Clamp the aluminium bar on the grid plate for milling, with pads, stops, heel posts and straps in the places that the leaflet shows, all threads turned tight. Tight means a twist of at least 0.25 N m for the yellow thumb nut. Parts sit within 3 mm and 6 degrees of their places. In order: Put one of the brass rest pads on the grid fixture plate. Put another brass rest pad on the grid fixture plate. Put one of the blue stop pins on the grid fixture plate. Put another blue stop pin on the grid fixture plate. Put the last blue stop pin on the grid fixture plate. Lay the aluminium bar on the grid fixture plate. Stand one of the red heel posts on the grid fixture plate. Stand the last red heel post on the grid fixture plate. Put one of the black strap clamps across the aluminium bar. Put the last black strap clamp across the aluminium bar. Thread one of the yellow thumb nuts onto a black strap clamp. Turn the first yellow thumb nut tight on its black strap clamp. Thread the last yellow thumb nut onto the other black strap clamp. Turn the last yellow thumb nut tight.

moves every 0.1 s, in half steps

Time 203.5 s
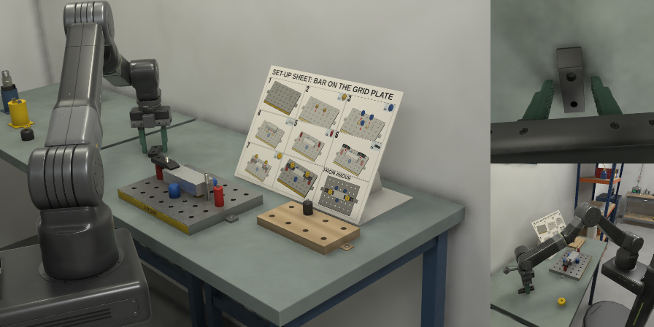C522 R425673715500600500600500496049e409565637

hold
R500498498500500500460
R500498498500500500460
R500498498500500500460
R500498498
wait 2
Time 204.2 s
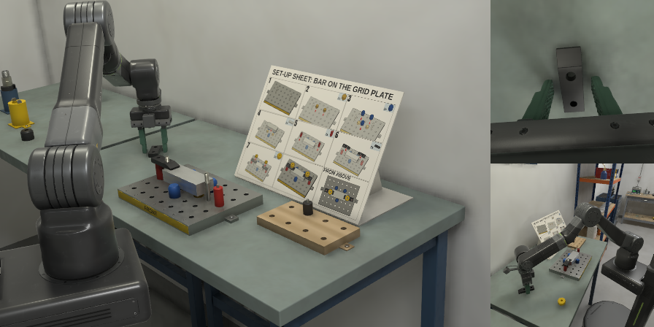C522 R425672715500600500600500496049e409565637

hold
R500498498502500500466
hold
hold
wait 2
R501472496500498500500
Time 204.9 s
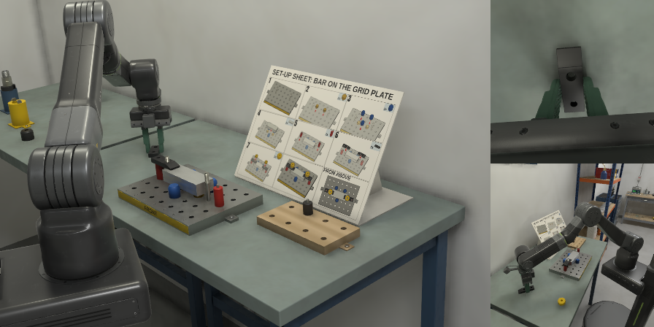C522 R425672715500600500600500496028e409565637

R504444489500496500500
R513424468500492500500
R522420444500488500500
R532428429500486500500
R538444415500484500500
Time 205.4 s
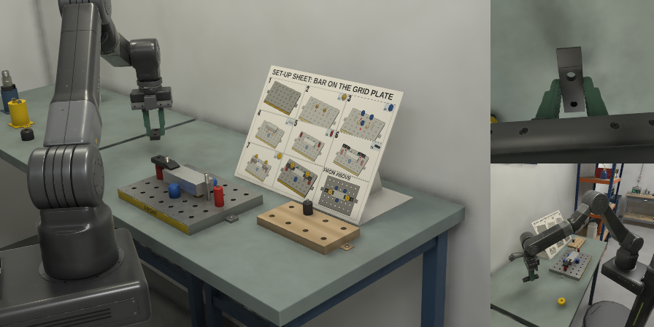C522 R428657707500600501600500504028e412549626

R541458407498482500500
R540466405498480498500
R542472403500480498500
R542478403500480500500
R544482400500480500500
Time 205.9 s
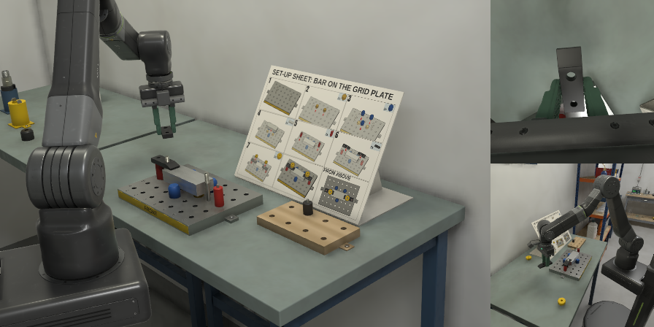C522 R440647680500600501597500523028e417533608

R544486400498480500500
R544486400498478500500
R544488402500478500500
R544492400500480498500
R544494400500480498500
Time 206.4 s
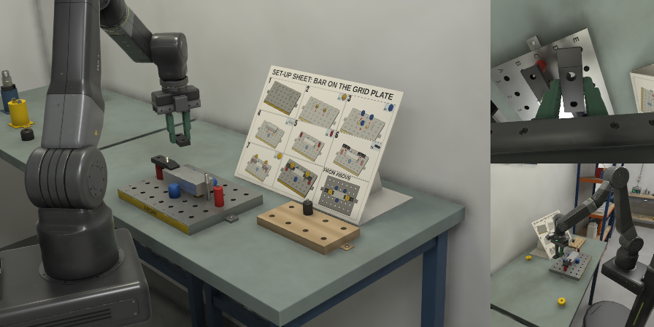C522 R451644656500600501592500540028e421523592

R542494401500480500500
R542496401498480500500
R544498400498482498500
R544500400500482498500
R542500401500484500500
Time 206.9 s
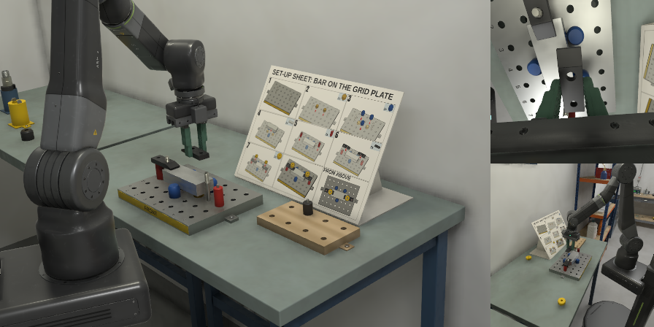C522 R464644627500600500582500557028e424518577

R540502405500486500500
R535506422498490498500
R526508442498492498500
R514506470
R504500489
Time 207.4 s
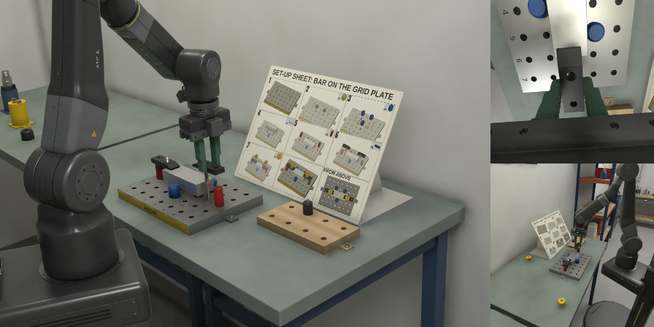C522 R472646609500600500576500565028e427516570

hold
hold
hold
hold
R500510498
R500522498
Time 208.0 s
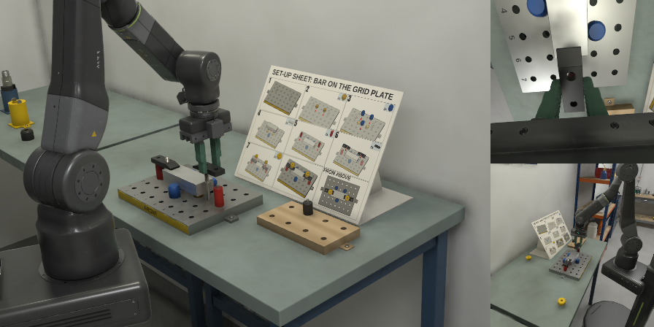C522 R472648609500600500576500564028e427516571

R502528498
R500528498
R500526498
R500524498
R500514498
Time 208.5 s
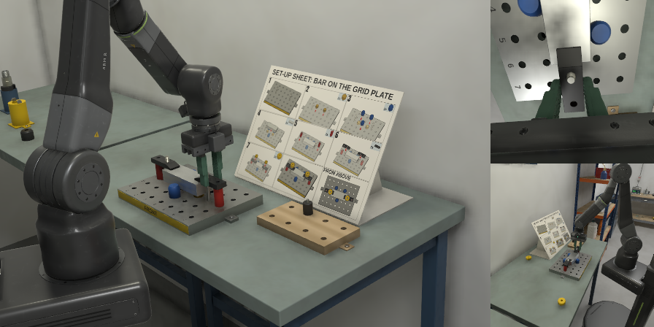C522 R472654609500600500576500564028e431519577

hold
hold
R500500498500500500512
hold
hold
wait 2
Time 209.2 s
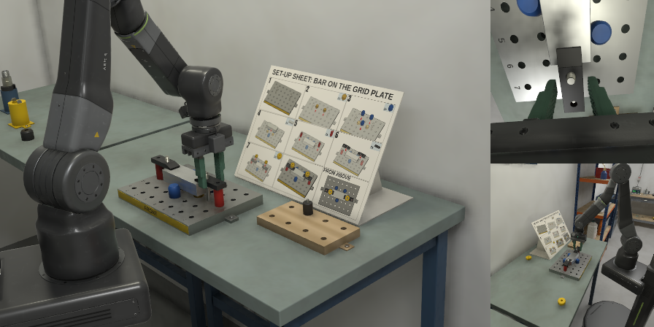C522 R472655609500600500576500564040e432519578

hold
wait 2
R496468503502500500521
R487440508
R463434526500500500500
R440446545
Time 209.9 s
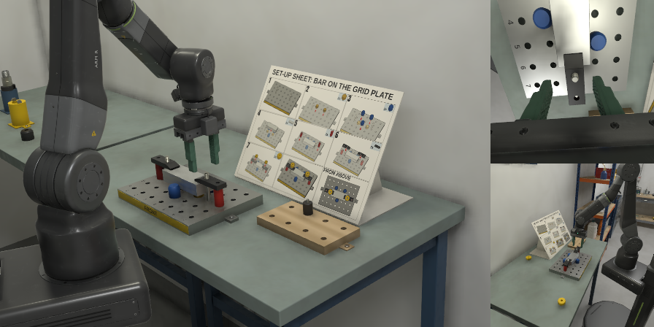C522 R468646611500600500577499564052e425516570

R424462560
R419478565
R417490567
R415498567
R415500567
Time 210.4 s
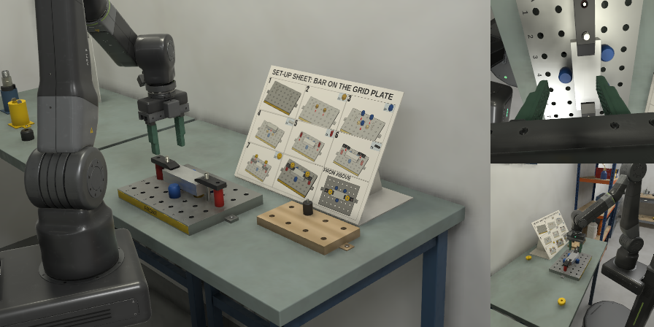C522 R445640631501600500577500564061e416515572

R415502567
R415504565
R415506565
R415508567
R417510567
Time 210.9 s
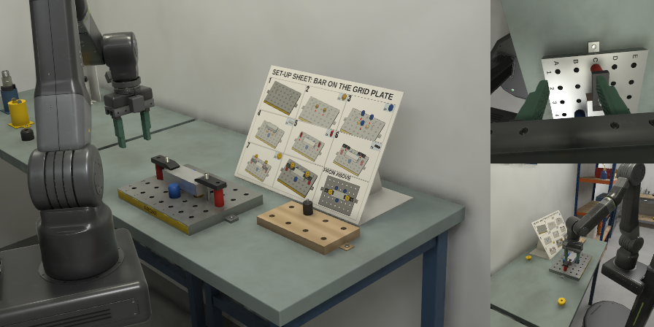C522 R422641649501600500577500564061e409518582

R417512567
R417514565
R417518565
R419522565
R421528564
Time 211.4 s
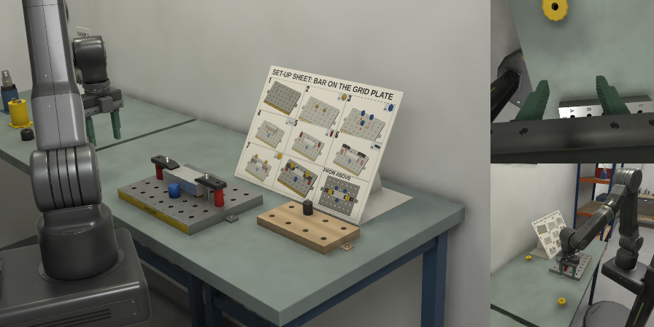C522 R402645665501600500577500564061e399525596

R422534562
R428548557
R437558550
R456562533
R478558517
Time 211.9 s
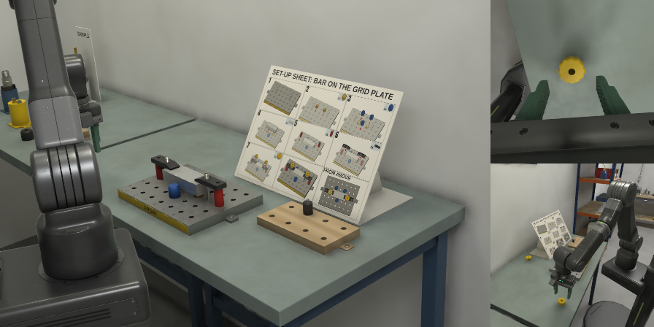C522 R383660680501600499576500564061e389537611

R493536505
hold
hold
hold
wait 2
R502498500
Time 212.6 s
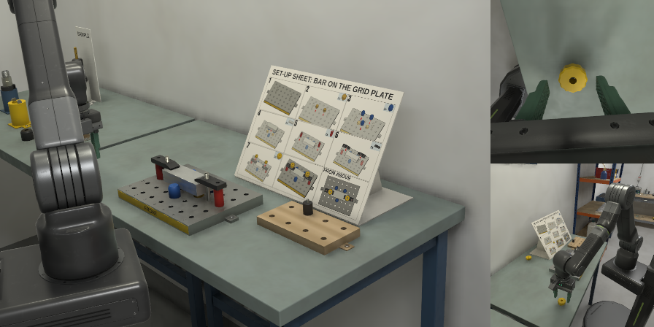C522 R383663680500600500576500564061e387540614

R504500499
R504500499
hold
hold
R500512500
R500528500
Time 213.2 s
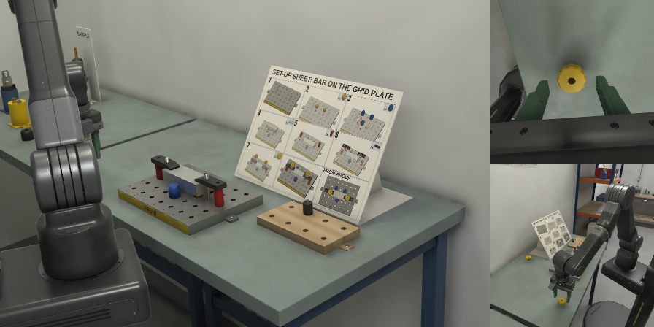C522 R383664680500600500576500564061e387540614

R502532498
R502524498
R502512498
hold
hold
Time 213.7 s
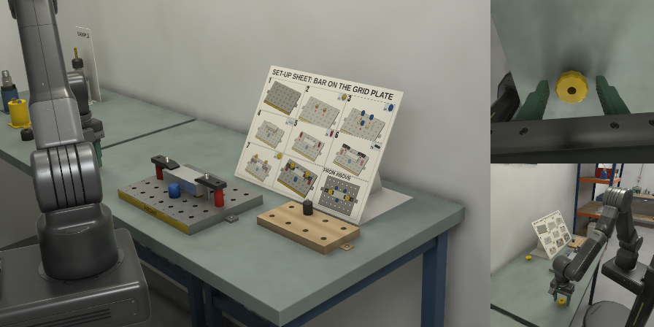C522 R383670680500600500576500564061e386543617

R502498500500500500460
R502500500500500500460
R500500498500500500460
R500498498500500500460
R502498498500500500463
hold
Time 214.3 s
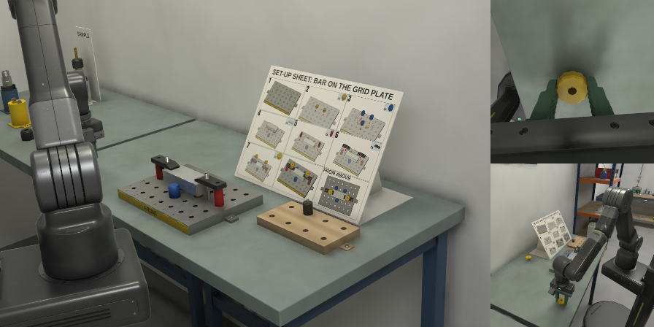C522 R383670680501600500576500564036e386543617

hold
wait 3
R502470498500496502500
R507440495500488502500
R524418484502478500500
R544412471500470500500
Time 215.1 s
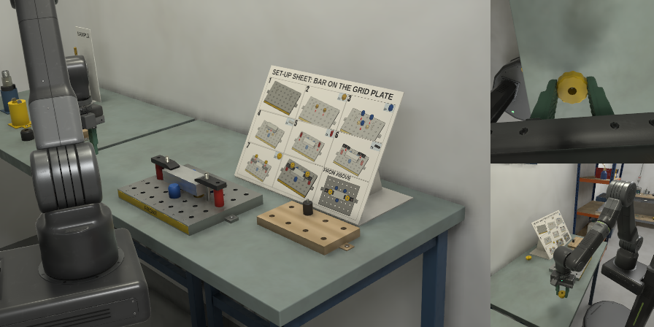C522 R386657678500600501568499573036e389537611

R563420460500462500500
R578438452500458500500
R587454447500456498500
R592466442498454498500
R594476439498452498500
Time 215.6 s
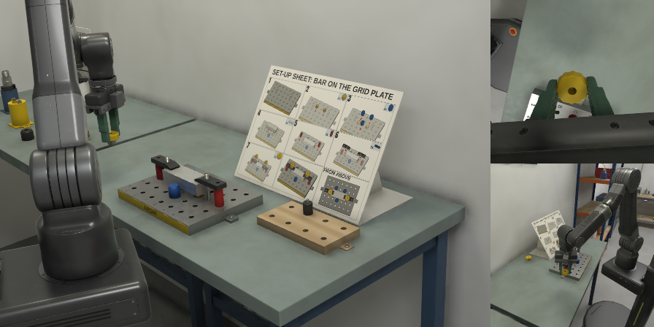C522 R408643665500600500534500594036e401525596

R594484441500452500500
R594490441500454500500
R596494439500456498500
R596498439500460498500
R592502442500464498500
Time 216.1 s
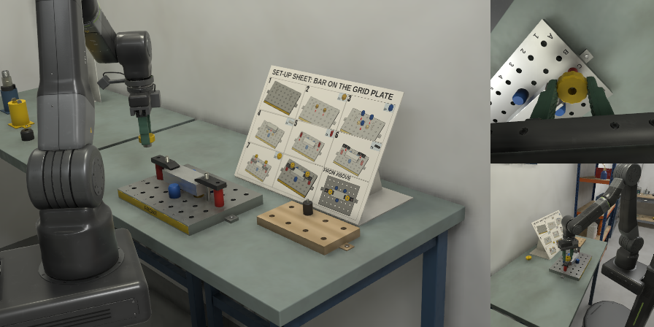C522 R433641649500600500494500600036e412519585

R576508452500472498500
R555510463500482500500
R529508479500490500500
R511502492
hold
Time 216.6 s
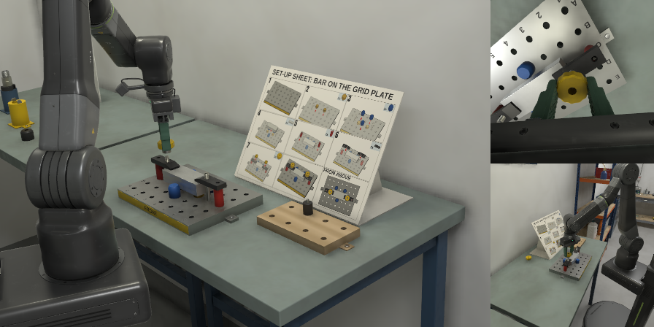C522 R443643643500600500482500598036e417519583

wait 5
R498500498
hold
hold
R502498498
R502502498
R500508498
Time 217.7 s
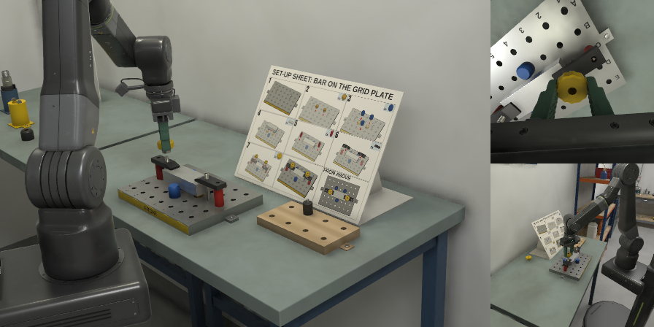C522 R443644643500600500482500598036e417519583

R499514496
R500514498
R502514498
R500514498
R500510498
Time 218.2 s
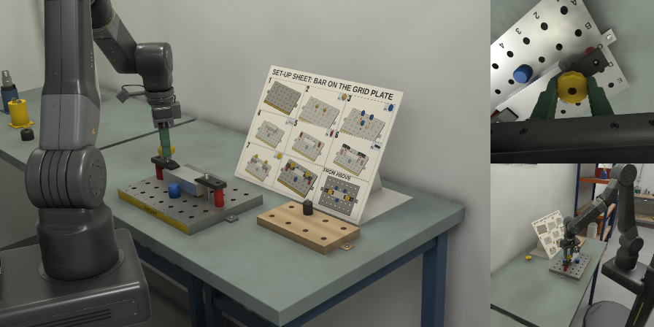C522 R443648643500600500482500598036e417520586

R500504498
hold
hold
R500502498500546500500
R500502498500590500500
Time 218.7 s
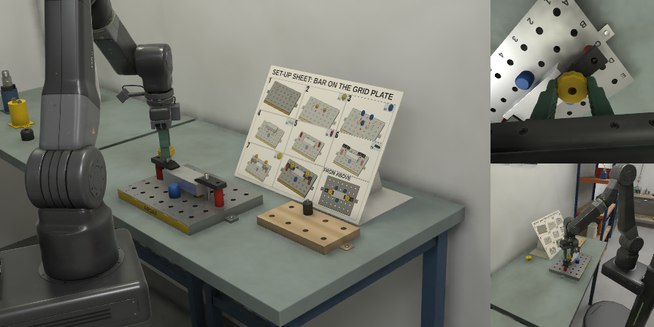C522 R443648643500600500504500600036e417520587

R500502498500608500500
R500502498500610500500
R500502498500610500500
R500502498500610500500
R499502496500610500500
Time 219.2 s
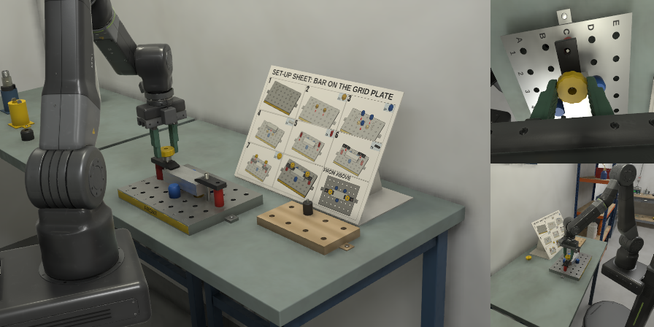C522 R443648643500600500587500550036e417520587

R499502496500610500500
R499502496500610500500
R499502496500610500500
R499502496500610500500
R499502496500610500500
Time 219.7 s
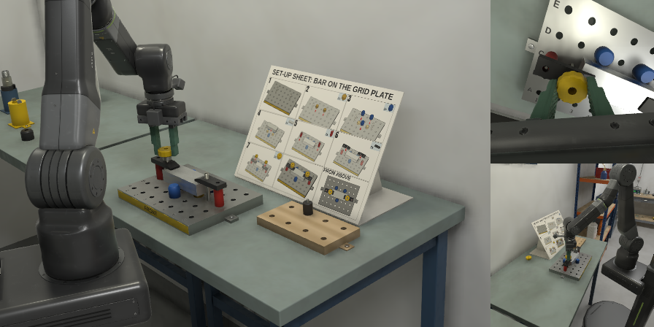C522 R443648643500600500593500463036e417520587

R499502496500610500500
R499502496500610500500
R499502496500610500500
R499502496500612500500
R497500496500612500500
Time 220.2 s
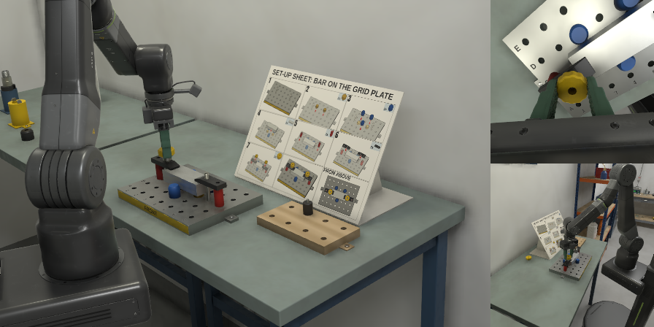C522 R443648643500600500517500402036e417520587

R498500498500610500500
R498500498500610500500
R498500498502610500500
R500500498502610500500
R500500498500610500500
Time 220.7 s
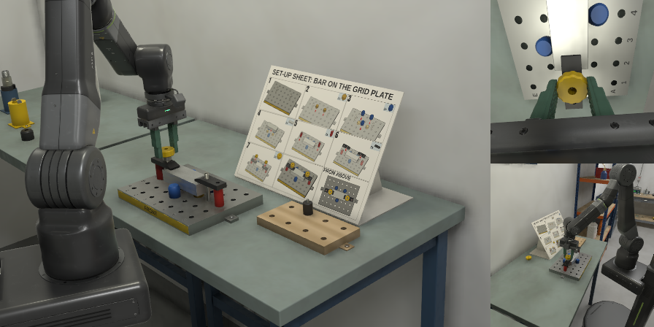C522 R443648643500600500419500441036e417520587

R500500498500610500500
R500500498502602500500
R500500498500564500500
R500500498500524500500
hold
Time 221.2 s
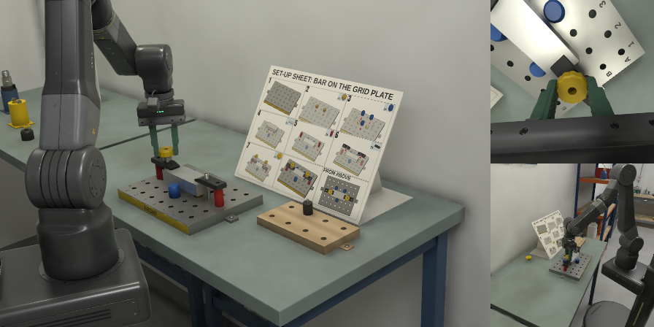C522 R443648643500600500400500496036e417520587

hold
R500500498500500500510
hold
hold
hold
R500500498500492500500
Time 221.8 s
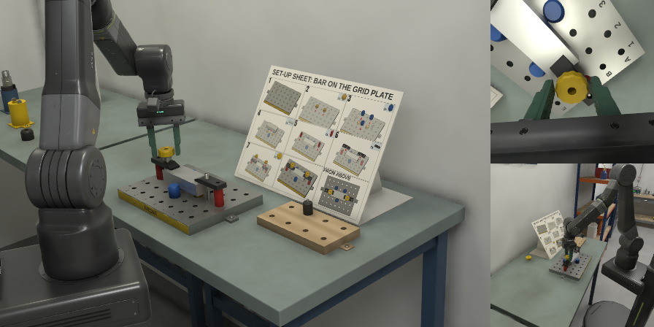C522 R443648643500600500400500497046e417520587

R500500498500456500500
R500498498500418500500
R500498498500398500500
R502498498500394500500
R502500498500394500500
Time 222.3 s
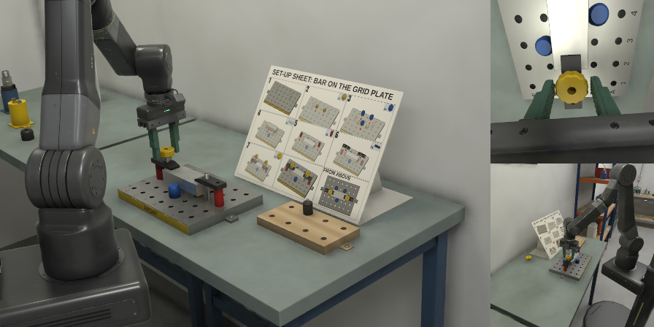C522 R443648643500600500426500432046e417520587

R500500498500394500500
R500498498500394500500
R500498498500396500500
R500498498500396500500
R500500498500394500500
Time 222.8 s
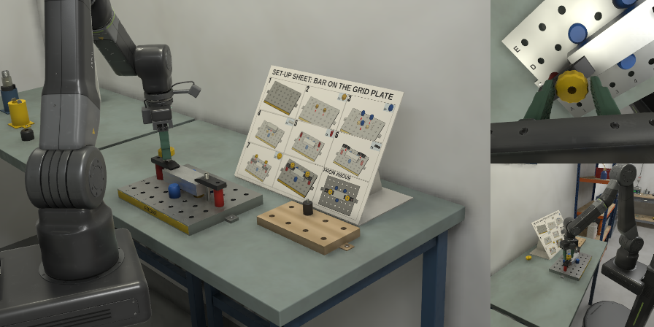C522 R443648643501600500515500401046e417520587

R502500498500394500500
R502500498500394500500
R500498498500394500500
R500498498500396500500
R500498498500396500500
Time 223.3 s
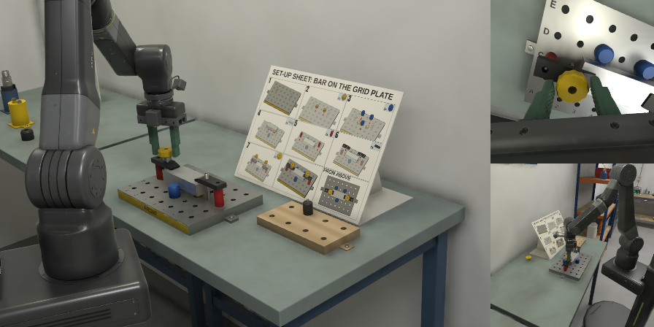C522 R443648642500600500594500467046e417520587

R500498498500394500500
R500500498500394500500
R502500498500394500500
R502498500500394500500
R500498498500394498500
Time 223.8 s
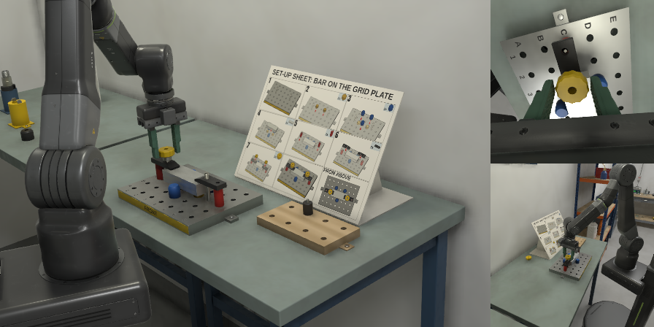C522 R443648643500600500580500560046e417520587

R500500498500396498500
R500500498500396500500
R500498498500394500500
R500498498500394500500
R500498498500394500500
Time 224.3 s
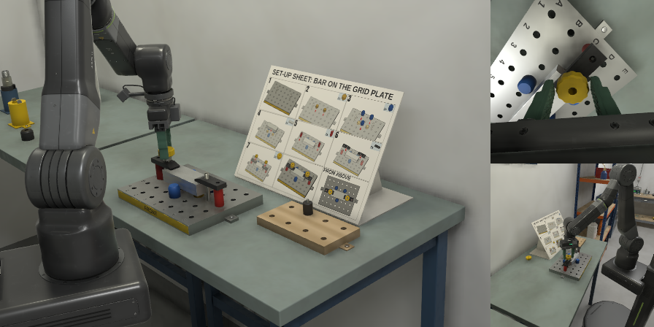C522 R443648643500600500494500600046e417520587

R502500498500394500500
R502500498500396500500
R500498498500402500500
R500498498500438500500
hold
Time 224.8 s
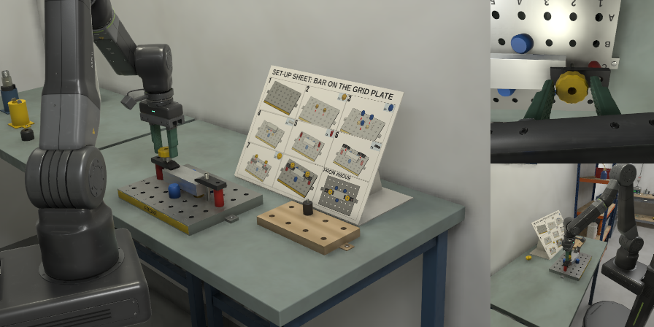C522 R443648643500600500427500568046e417520587

R500500498500496500500
R500500498500500500460
R500498498500500500460
R502498498502500500460
R502498498502500500460
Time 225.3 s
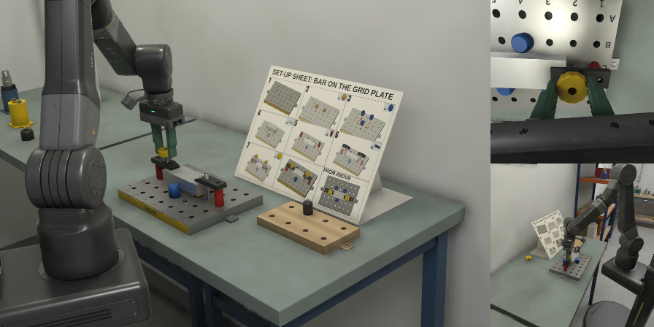C522 R443648642500600500426500568037e417520587

R500500498500500500490
R500500498500500500490
R500500498500508500490
R500500498500544500500
R500500498500584500500
R500500498500602500500
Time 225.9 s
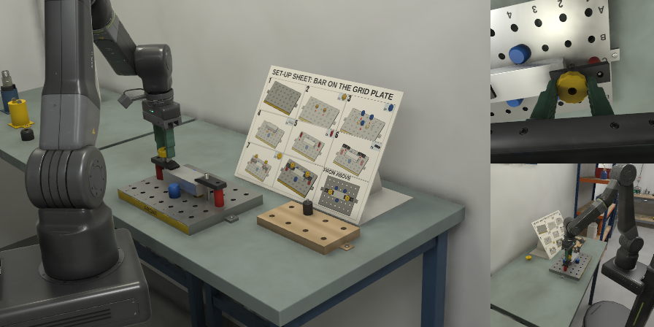C522 R443648643500600500451500587036e417520587

R502500498500604500500
R502500498500606500500
R502500498500606500500
R502500498500606500500
R502500498500606500500
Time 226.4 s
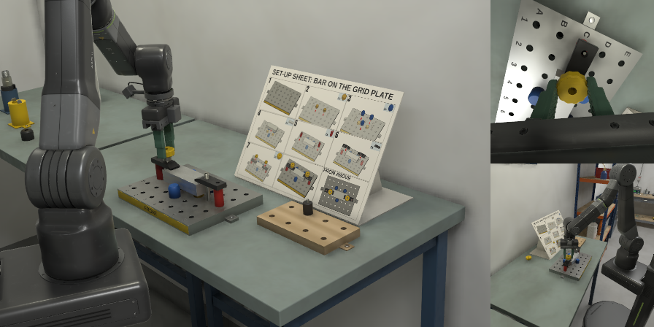C522 R443648643500600500536500593036e417520587

R500500498500606500500
R499500496500606500500
R499500496500604500500
R499500496500604500500
R499500496500606500500
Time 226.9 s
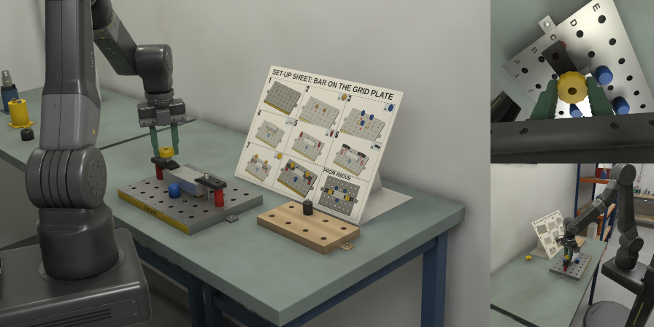C522 R443648643500600500599500512036e417520587

R499500496500606500500
R499500496500606500500
R499500496500606500500
R499500496500606500500
R499500496500606500500
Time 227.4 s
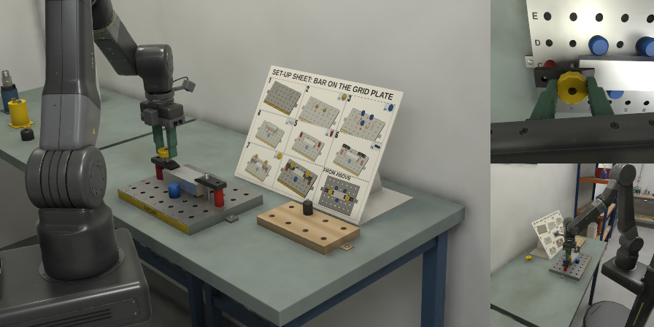C522 R443648643500600500565500424036e417520587

R497500496500606500500
R497500496500606500500
R497500496500606500500
R497500496500604500500
R498500498500604500500
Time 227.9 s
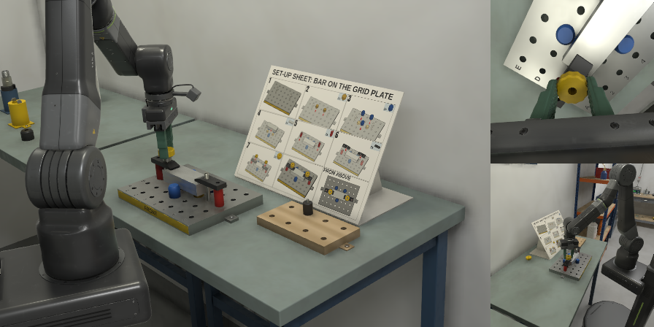C522 R444648643500600500473500404036e417520587

R498500498500606500500
R498500498500606500500
R498500498500606500500
R498500498500606500500
R498500498500598500500
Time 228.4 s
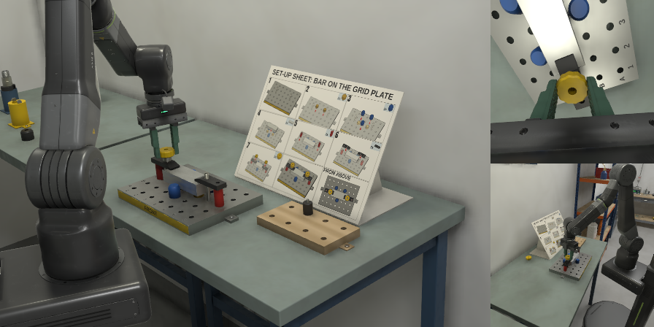C522 R443648642500600500405500469036e417520587

R500500498500562500500
hold
R500500498500504500500
hold
hold
R500500498500500500510
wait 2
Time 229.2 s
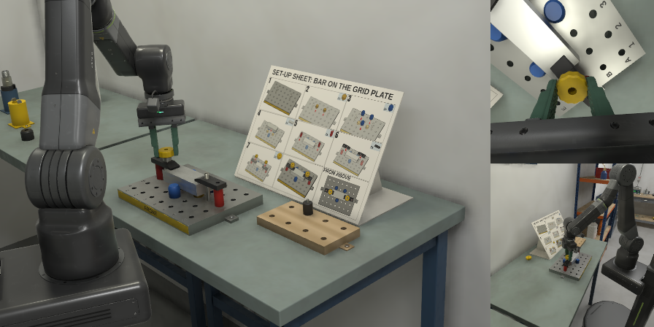C522 R443648642500600500400500496036e417520587

hold
hold
R500498498
R500498498500492500500
R500498498500456500500
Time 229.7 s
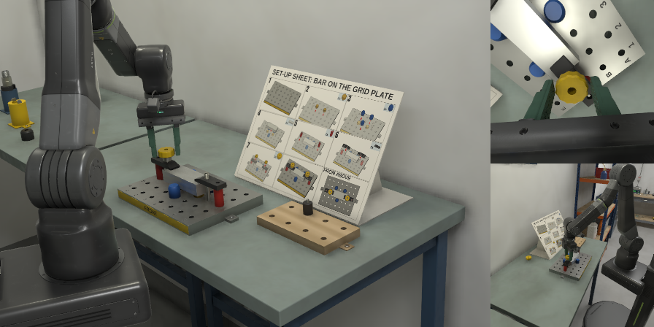C522 R443648642500600500400500494046e417520587

R500500500500418500500
R500498498500398500500
R500498498500394500500
R502498498500394500500
R502500498500394500500
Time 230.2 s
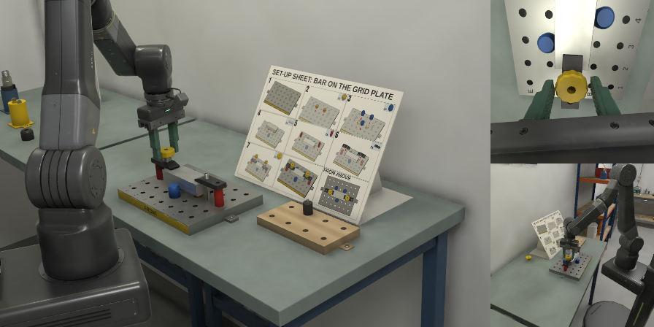C522 R443648643500600500434500425046e417520587

R500500498500396500500
R500500498500396500500
R500498498500394500500
R502498498500394500500
R500498498500394500500
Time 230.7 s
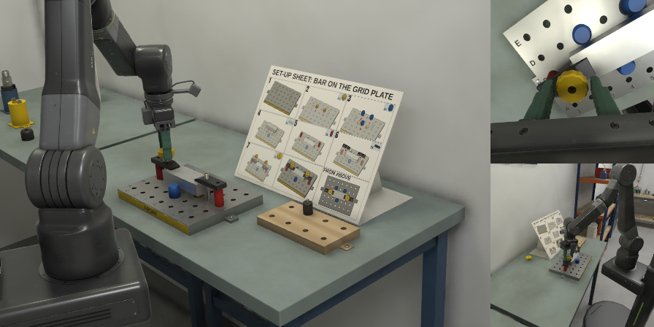C522 R443648642500600500535500406046e417520587

R500500498500394500500
R500500498500394500500
R502500498500396500500
R502498498500396500500
R500498498500394500500
